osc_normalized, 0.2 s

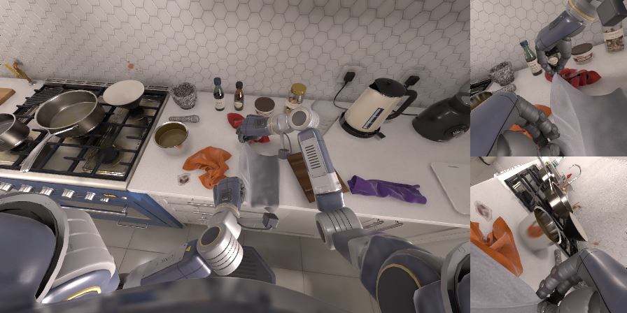R 523 10 564, 28 24 -93, 5 96 26, 0, tips 16 45 122, 24 54 125, 6 52 124, -10 43 56, -22 42 51. L 310 10 565, 33 -22 -92, -92 -29 -26, 0, tips 16 -46 122, 24 -54 125, 6 -51 123, -10 -43 56, -22 -42 50. Base. Head 6 57. Camera 102 7 1095, 54 5 -84, 10 -100 0

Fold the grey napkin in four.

[0.004, 0.024, 0.008, 0.000, 0.000, 0.000, 1.00, 0.000, 0.000, 0.000, 0.000, 0.000, 0.000, 0.000, 0.000, 0.000, 0.000, 0.000, 0.000, 0.000, 0.000, 0.000, -0.003, 0.026, 0.010, 0.000, 0.000, 0.000, 1.00, 0.000, 0.000, 0.000, 0.000, 0.000, 0.000, 0.000, 0.000, 0.000, 0.000, 0.000, 0.000, 0.000, 0.000, 0.000, 0.000, 0.000, 0.000, 0.000, 0.000]
